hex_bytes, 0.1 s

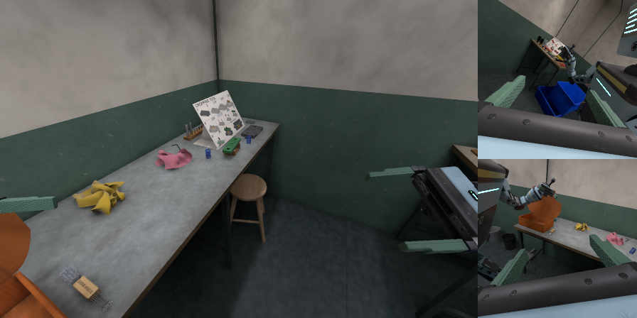R 256 233 218, -99 15 4, -1 -35 94, 110. L -309 205 166, 98 7 19, 20 -37 -91, 110. Base. Head -8 32. Camera 556, 0 53 85, 100 0 0

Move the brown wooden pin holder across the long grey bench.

80080080080080080000080080080080080080000090F7347DC800800
